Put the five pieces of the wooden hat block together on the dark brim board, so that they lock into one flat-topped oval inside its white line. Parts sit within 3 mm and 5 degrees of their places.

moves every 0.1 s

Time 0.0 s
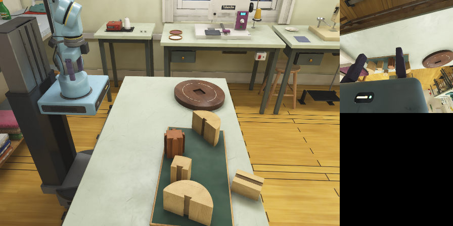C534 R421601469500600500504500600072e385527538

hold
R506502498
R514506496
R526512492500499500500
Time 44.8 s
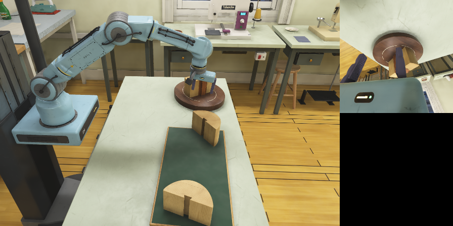C534 R532640501491599514402489516072e458568487

R505500442509467498500
R505501442509468497500
R505501443508469497500
R504500446508470497500
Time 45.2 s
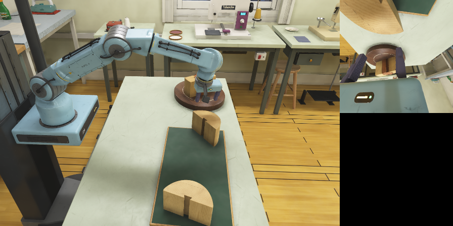C534 R534640476487597521405494468072e460575469

R504501451508473497500
R503507467506482497500
R501513483503490498500
R500511494
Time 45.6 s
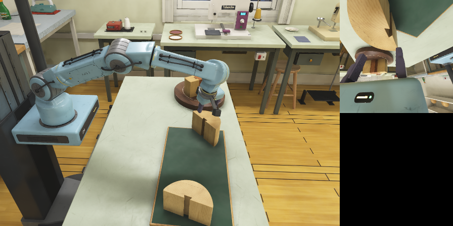C534 R535643463485596525416501446072e462584460

R501504498500499500500
R500500500
hold
R500501501
R498506504
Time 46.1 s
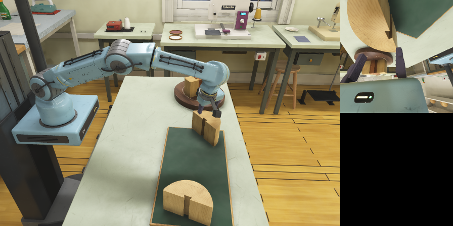C534 R535644463485596525416501446072e462585460

R497512508
R498515506
R501516501
R503513497501500500500
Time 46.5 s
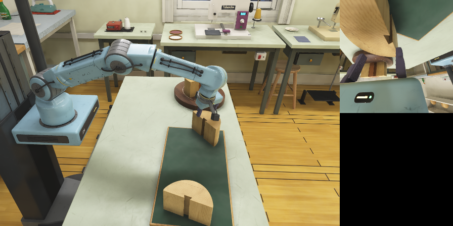C534 R534650465485596525416501446072e463585460

R505509496
R504504497
hold
hold
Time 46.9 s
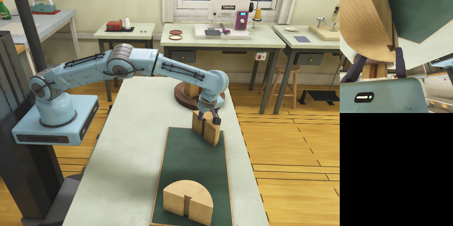C534 R536652464485595526416501446072e464588459

R500500500500500500486
hold
hold
hold
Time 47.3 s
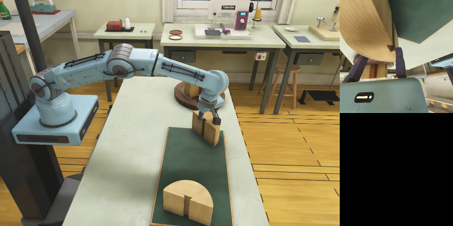C534 R536652464485595526416501446067e464588459

hold
hold
R500490502499501500500
R501480506499504500500
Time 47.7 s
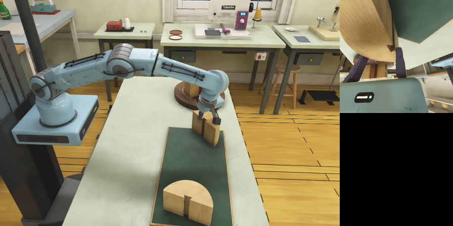C534 R536651464484595526415500447067e464588460

R505475521497513499500
R508475536496522499500
R509477547495527499500
R510479550495530499500
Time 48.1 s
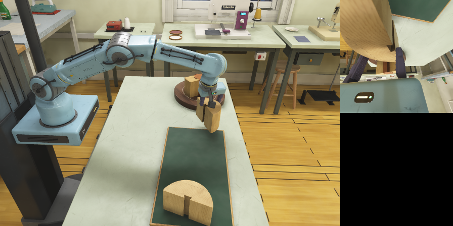C534 R538641478492597524404498473067e462579468

R511480552496532499500
R510480552498532498500
R510479552498532498500
R510479552499532498500
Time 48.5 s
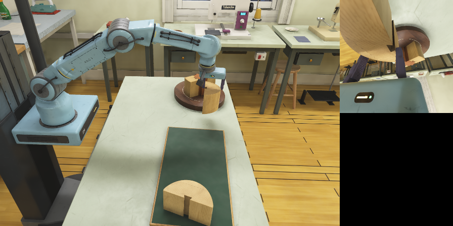C534 R543633501504598521402500521067e460572483

R511480552500532498500
R511480552501533497500
R511480552502533497500
R510481552503532497500
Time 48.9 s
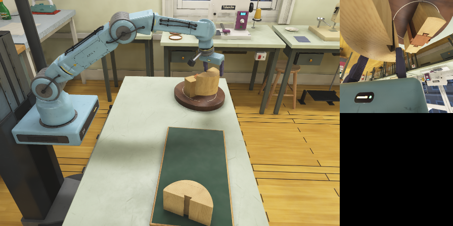C534 R547624523516597517424501565067e459570499

R510482548503529497500
R508485542503525497500
R506496528503518498500
R503506515502510499500
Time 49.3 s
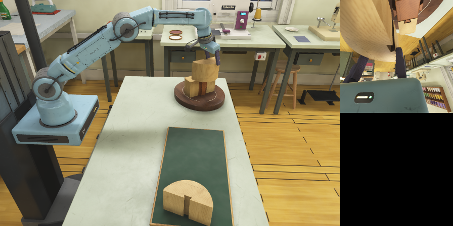C534 R551619541526596514453500588067e459573512

R501507505
hold
hold
R500499499
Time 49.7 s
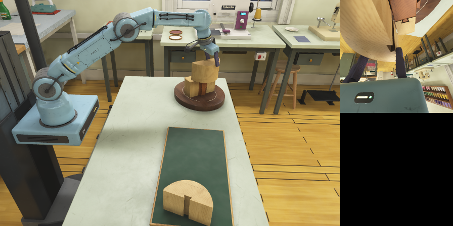C534 R551621543527595514455499590067e459574513

hold
hold
R499501499499500499500
R499504500
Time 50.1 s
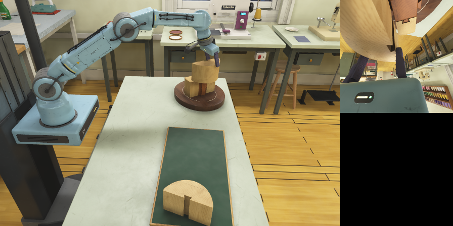C534 R551622542527595514455500590067e459574513

R499505500499499500500
R500504500499499500500
R499504500
R499505500
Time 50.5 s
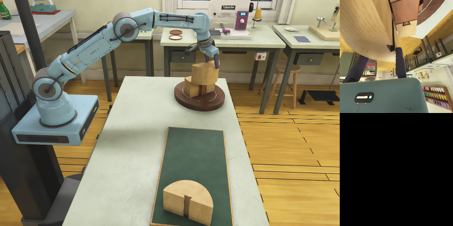C534 R551624543527595513455500589067e459573513

R499505500
R499504500
R499504501
R500504501499500500500
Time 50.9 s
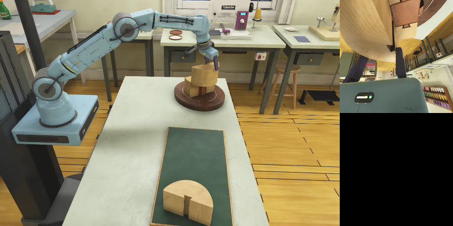C534 R551627543527595513455500589067e459573513

R500503500
hold
hold
hold
R499506500
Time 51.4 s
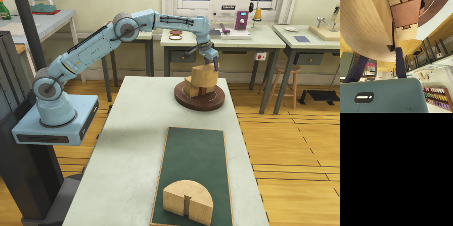C534 R551628543527595513455501589067e459574513

R499515500
R500522500
R500524500
R499524500
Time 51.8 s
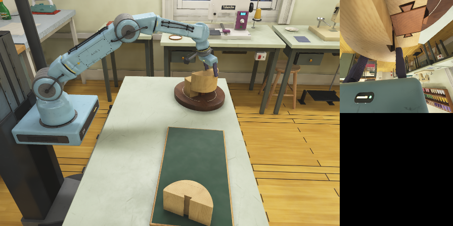C534 R551636543527595513455501589067e460575513

R499523499
R500517499
R500511500
hold
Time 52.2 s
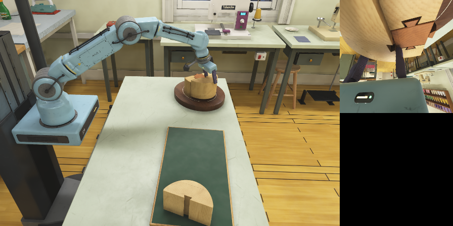C534 R551645543527595513455501589067e461577513

R499500500
hold
hold
R500501500500500500514
hold
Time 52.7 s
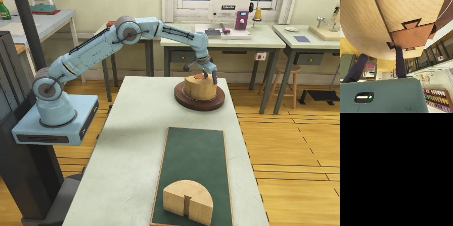C534 R551645543528595513455501589072e461577513

hold
hold
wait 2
R499491498500501500500
R498482493501505501500
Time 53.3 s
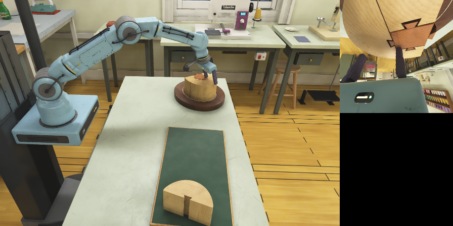C534 R551644543527595513455501589072e461576513

R495485477503514502500
R491494461506524503500e489479488
R489500452507530503500e488478486
R488499450507532503500
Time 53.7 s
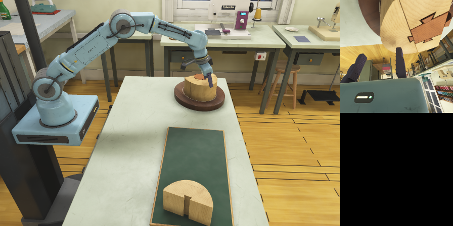C534 R547640528528595511486492599072e456568508

R488500449507532504500
R488500449507532504500
R489500449507532503500
R489500450506531502500
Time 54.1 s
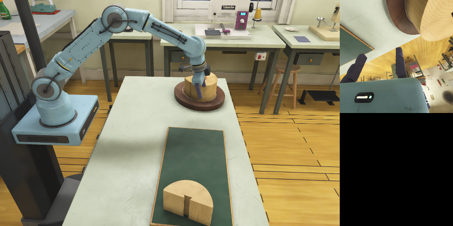C534 R543640506528596508534482592072e452562501

R488500449506531502500
R488500450507532502500
R489500449507532502500
R489500449507532502500
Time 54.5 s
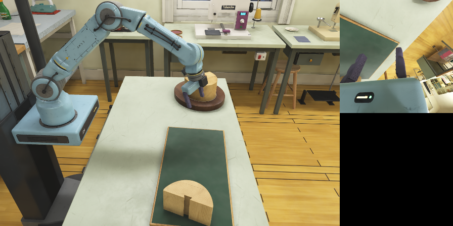C534 R538640484528596505573475564072e450558495

R488500449507532502500
R488500450507532501500
R489500450507532501500
R489500450507531500500
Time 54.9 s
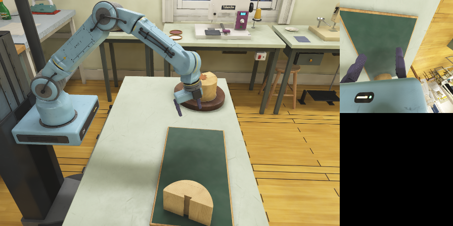C534 R533640462528596502594473519072e449558489

R488500448507532500500
R488500449507532500500
R489501450507532500500
R489501450507531500500
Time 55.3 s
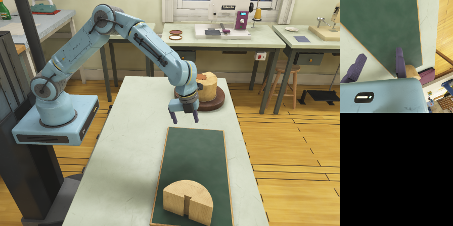C534 R528640439528596499591473469072e451560481

R489500450506531499500
R489500450506531499500
R488500449507532499500
R488501449507532498500
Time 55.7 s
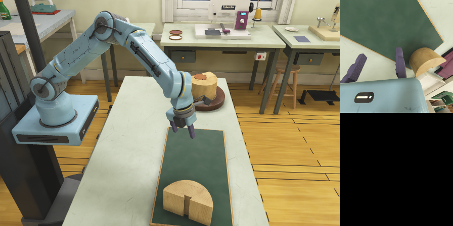C534 R523640417527596496566478428072e453565473

R489500450507532497500
R489500450507532498500
R488500449506531498500
R488501449506531497500
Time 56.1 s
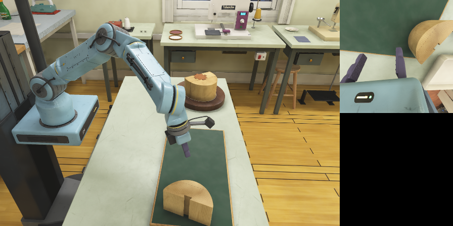C534 R518640395527596493523486404072e456572461

R488500450507531497500
R489501449507531497500
R490501453506529496500
R491502460505526497500
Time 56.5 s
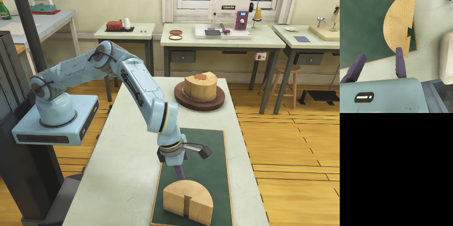C534 R513640374528596490477497403072e455583447

R493507472503518498500
R497513486501508498500
R499509495500503499500
hold
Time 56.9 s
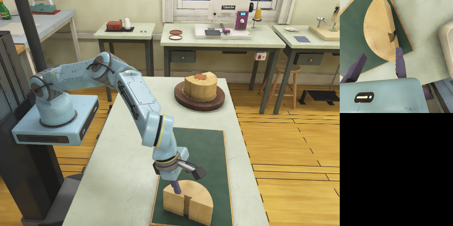C534 R511644366528595489460501408072e455588441

hold
hold
R499507503500499500500
R497514505500498500500
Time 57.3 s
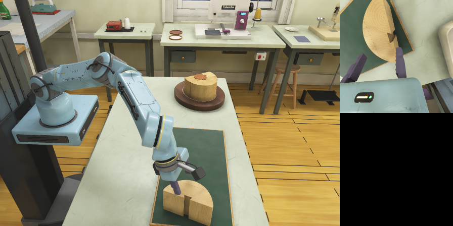C534 R511645366528595488460500408072e455588441

R499517504
R503515501
R506512500
R507507499
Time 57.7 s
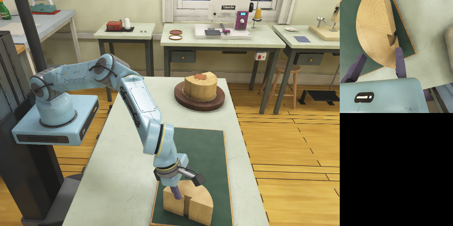C534 R512652367528595489462500408072e456591442

R504503499
R502502500
hold
R500500500500500500486
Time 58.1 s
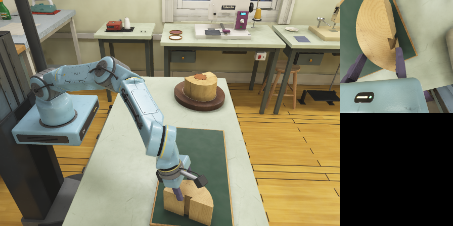C534 R513652367528595489461500408072e457592441

hold
hold
hold
hold
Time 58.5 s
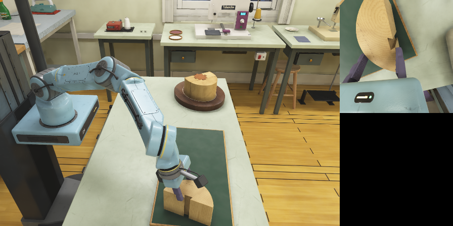C534 R513652367528595489461500408067e457592441

hold
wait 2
R500490502500499500500
R501481508
R504477524500497500500
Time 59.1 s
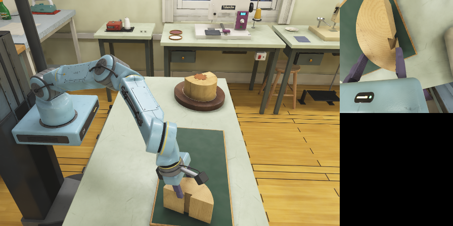C534 R513649368527596489462500407067e456590442

R506479542501494500500
R508481556501493500500
R508483562500492501500e503469551
R508485565500492501500e501472551
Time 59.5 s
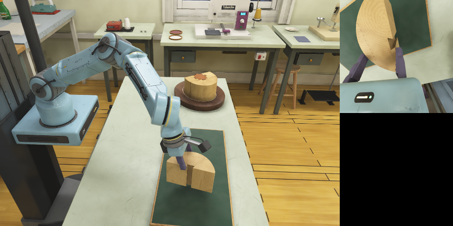C534 R516641390528596492472500404067e458577460

R508486565501491500500
R508485565501491500500
R509486565500492501500
R509486566500492501500
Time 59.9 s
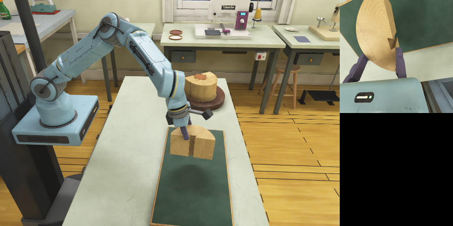C534 R520636418527596495484500401067e455566481

R508485565501491500500
R509485565501491500500
R509486565501492500500
R509486565501492500500
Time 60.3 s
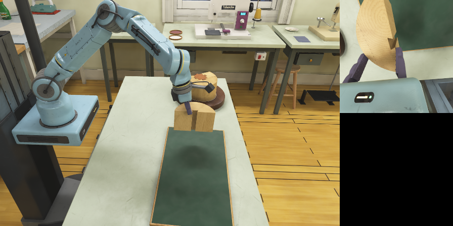C534 R523630446527596499497500400067e450559497

R508485564500491499500
R508486564500491499500
R508486565501491500500
R509485563501492500500
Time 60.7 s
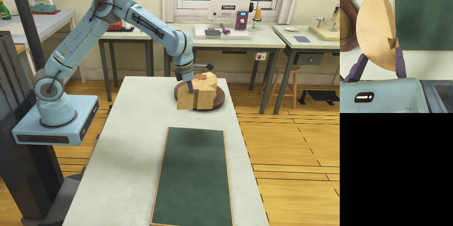C534 R527624474527596503511500401067e444555511

R509486564501492499500
R509486564500491499500
R508486564500491500500
R508486565501491499500
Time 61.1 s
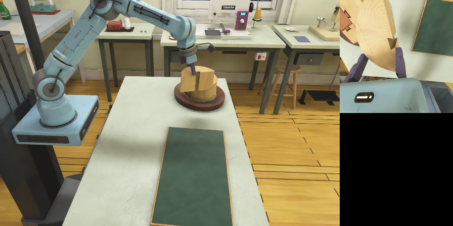C534 R530618502527596506524500403067e440555522

R509486564501492499500
R509486564501492499500
R509487565501491499500
R508488564500491499500
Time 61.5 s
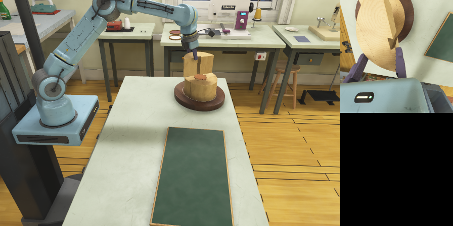C534 R534612530527596511536501407067e439559530

R508492561500492499500
R506508548501494499500
R504523533501495499500
R502526516
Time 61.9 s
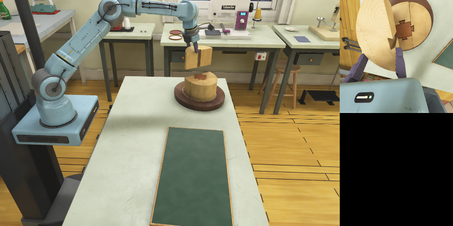C534 R536616552527596513545500411067e442566537

R501519504
R500509500
R500502500
hold
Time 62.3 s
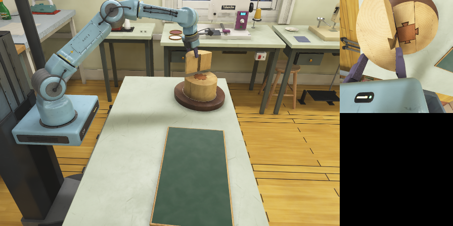C534 R537621553527595513545500411067e442568539

R499499499
hold
hold
R499501500501500500500
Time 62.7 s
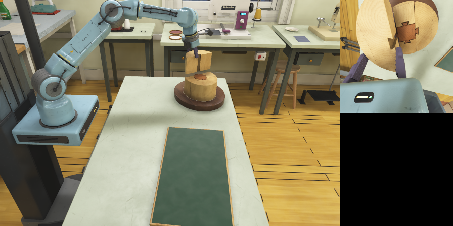C534 R537621553527595513545500411067e442567539

R498503499
R498503498
R498503498
R498503498
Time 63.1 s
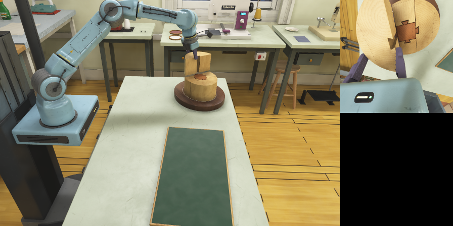C534 R536623552527595514545500411067e441567539

R498503499501500500500
R498503499
R499504499
R500504500
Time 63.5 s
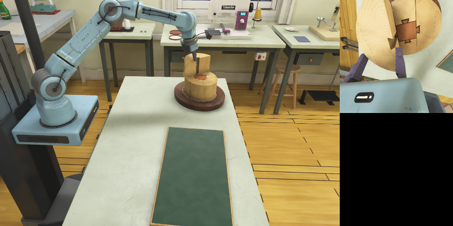C534 R535625552527595514545501411067e441567539

R500504500
R500504499
R500504499
hold
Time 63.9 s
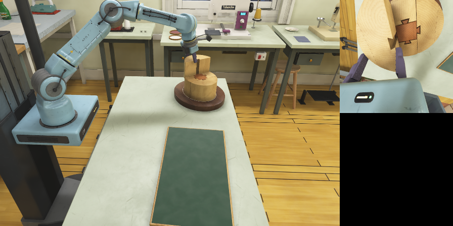C534 R535627552527595514545501411067e441567539

hold
hold
R500507500
R500516500
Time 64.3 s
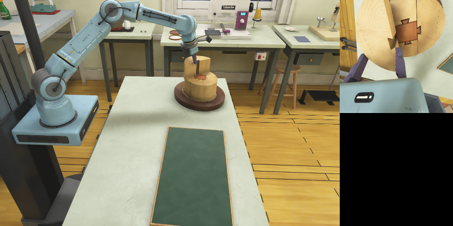C534 R535630552527595514545501411067e442568540

R500522500
R499523500
R499524500
R500523500
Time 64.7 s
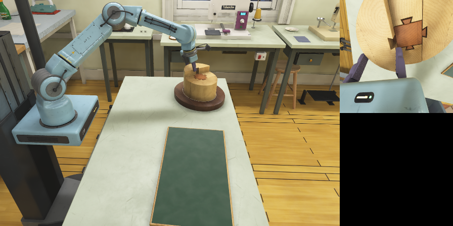C534 R535640552527595514545501411067e443571541

R500518499
R500510500
R500504500
R500501500
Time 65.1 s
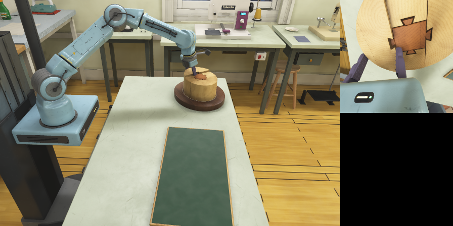C534 R536645552527595514545501411067e444573542

hold
hold
R500501500500500500514
hold
hold
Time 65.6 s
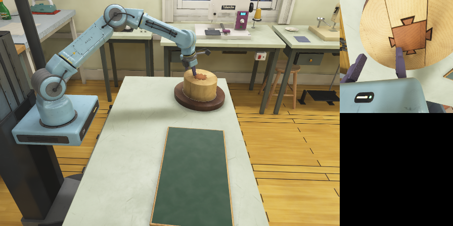C534 R536645552527595514545501411072e444573542

hold
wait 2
R499490500
R497478499
R488465496
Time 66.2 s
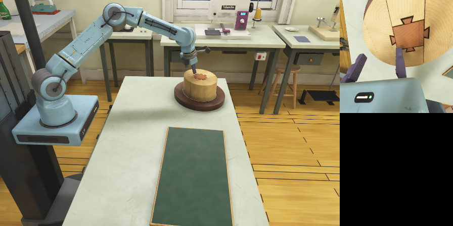C534 R535640551527595514545501411072e443571542

R478460491e475470497
R463463486e464462496
R453470483
R451475482
